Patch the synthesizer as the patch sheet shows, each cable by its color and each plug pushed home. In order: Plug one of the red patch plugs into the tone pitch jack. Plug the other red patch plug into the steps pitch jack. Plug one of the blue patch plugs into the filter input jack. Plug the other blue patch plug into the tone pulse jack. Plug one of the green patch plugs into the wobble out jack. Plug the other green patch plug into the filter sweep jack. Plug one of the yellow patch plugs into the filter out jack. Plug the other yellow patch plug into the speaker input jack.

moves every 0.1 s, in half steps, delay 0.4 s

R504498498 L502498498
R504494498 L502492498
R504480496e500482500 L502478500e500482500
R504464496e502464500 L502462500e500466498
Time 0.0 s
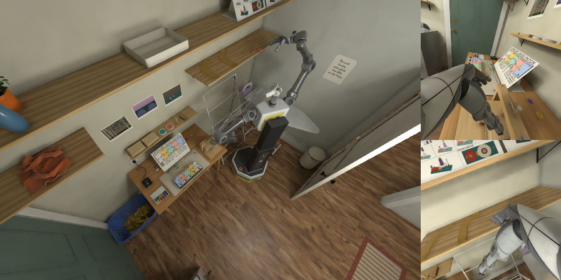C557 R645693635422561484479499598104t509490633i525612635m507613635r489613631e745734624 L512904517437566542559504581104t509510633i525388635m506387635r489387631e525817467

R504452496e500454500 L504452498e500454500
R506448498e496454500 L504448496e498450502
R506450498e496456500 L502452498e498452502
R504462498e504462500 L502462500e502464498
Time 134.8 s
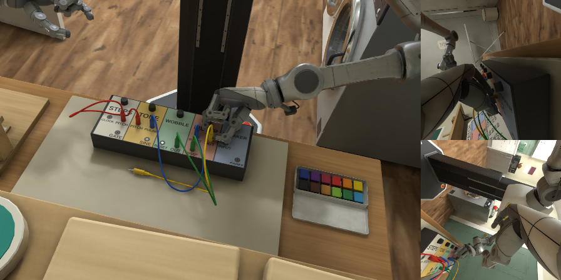C551 R440622422585535460543500590039t513513628i516589630m506547580r489544572e364612499 L515659383449548429581499441000t518460623i519441624m507451568r489453560e641613426

L507488508i500499500
L511474515i499501500
L517454525502498501500i500501499
L520440530508494503500t500502500i500497500m500501503r500501503
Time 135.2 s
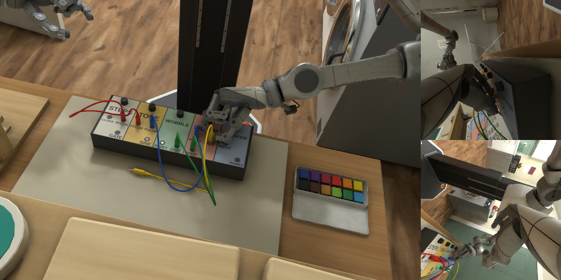C551 R440622422585535460543499590039t513513628i516589630m506547580r489544572e363612499 L515659383449549429581499441000t518460623i520441624m507451568r489453560e641613426

L516440526515486506500t499505500i499493500m500503505r500501506
L509446519521480508500t499508500i499490500m500501504r500501506
L500452507525476511500t498510500i498489500m499500507r500501506
L492456497526476512500t498511500i498489500m499500507r500501505e493502490
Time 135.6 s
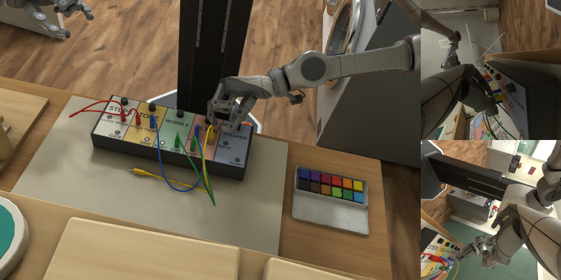C551 R440622422585535460543499591039t513513628i516589630m506547580r489544572e363612499 L519650387450550429582501443000t518461623i519440624m507451569r489454561e646607429

L482462487526476509500t498511500i498489500r500502504e482500470
L475472479526476509500t498511502i499489501e473510463
L471480476525476511500t497512505i499489504m500500501e466524465
L471486476525474511500t498511508i500489507e462532467
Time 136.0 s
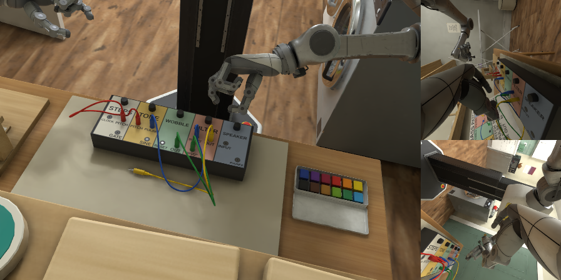C551 R440622422585535460543499590039t513513628i516589630m506547580r489544572e364612499 L519640389458560432590517459016t516472623i517427624m506453577r489455569e647606430

L471488476525474511500t498508506i500493507e458536472
L472490474526476512500t499503502i500497504e457536474
L472492474527476510500t500503500e456536475
L472494474526476509500t500501500e454536474
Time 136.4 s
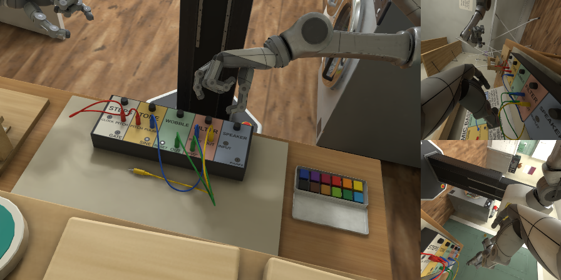C551 R440622422585535460543499591039t513513628i516589630m506547580r489544572e363612499 L513636384466570438594529481038t513487628i516412628m506453580r489457571e640610422

L472494474525476511500t500499500e453532476
L473496476525476511500
L473496476526474509500t500499500
L474496474526474509500
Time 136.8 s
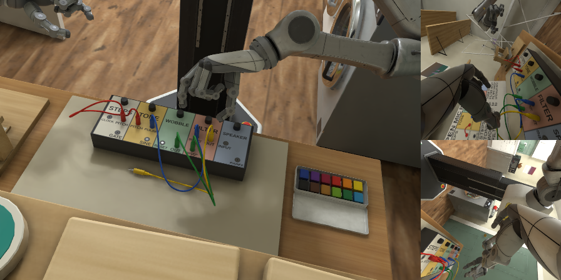C551 R440622422585535460543500590039t513513628i516589630m506547580r489544572e363612499 L507635378470580448593538505043t512491631i516409632m506453580r489457571e631617416

L473498476525476511500
L474500474523476509500
L476500475525476511500
L476502475525476511500
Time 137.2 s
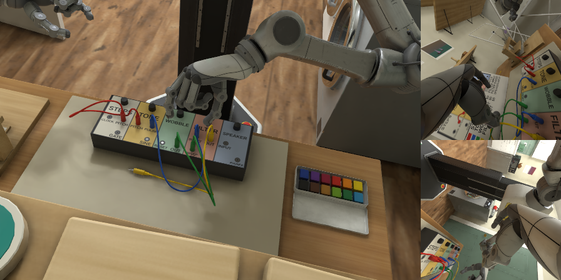C551 R440622422585535460543500590039t513513628i516589630m506547580r489544572e363612499 L502635374473587458587540527042t512489631i516409632m506453580r489457571e623622412

L476506475526474509500
L475508477526474509500
L476512475525476511500
L478518476525476511500
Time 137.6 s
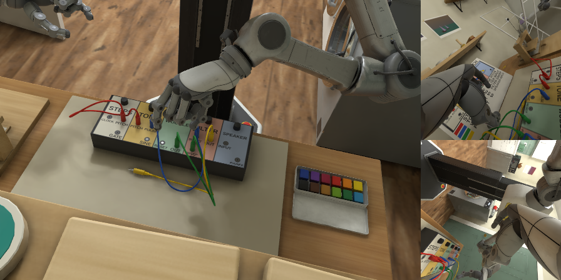C551 R440622422585535460543499590039t513513628i516589630m506547580r489544572e363612499 L495635367472592472576539553042t512489631i516409632m506453580r489457571e610629408

L481522479526476509500
L483528483526476509500
L486532485525474511500
L487536488525474511500
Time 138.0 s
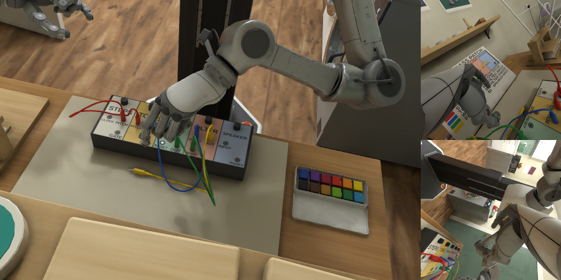C551 R440622422585535460543499590039t513513628i516589630m506547580r489544572e363612499 L490638363470594484563532570042t512489631i516409632m506453580r489457571e602632407

L489540492526476509500
L490542493526476509500
L492542494523476509500
L492544497523476509500
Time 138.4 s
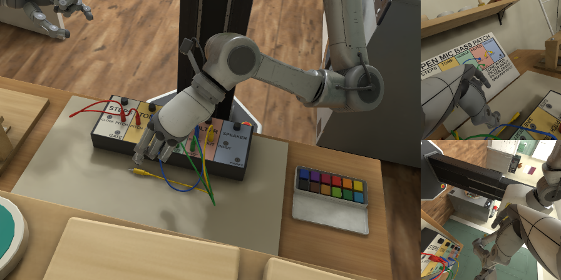C551 R440622422585535460543499590039t513513628i516589630m506547580r489544572e363612499 L485646359464593498544519588042t512489631i516409632m506453580r489457571e592640409

L493542500517482507500e480518517
L493538502508492503500
L496524502502496501500
L502508501500498500500
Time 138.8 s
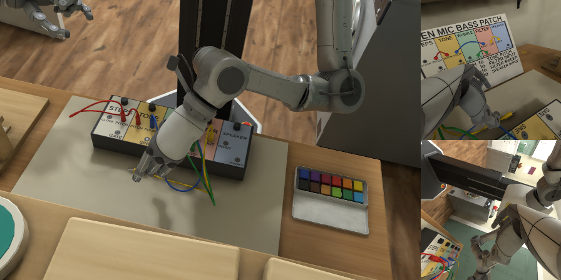C551 R440622422585535460543499590039t513513628i516589630m506547580r489544572e363612499 L483654358458590508530505595042t512489631i516409632m506453580r489457571e587644413

hold
hold
L496512502501500506500
L490526503501500508500
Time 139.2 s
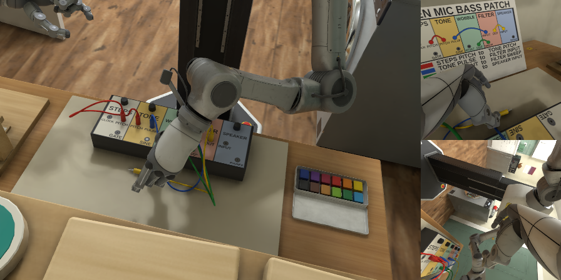C551 R440622422585535460543499591039t513513628i516589630m506547580r489544572e363612499 L481661358455589511523500597042t512489631i516409632m506453580r489457571e584648416

L489532502503500510500
L490530503501502508500
L493526502500500507500
L498522503
L499514502
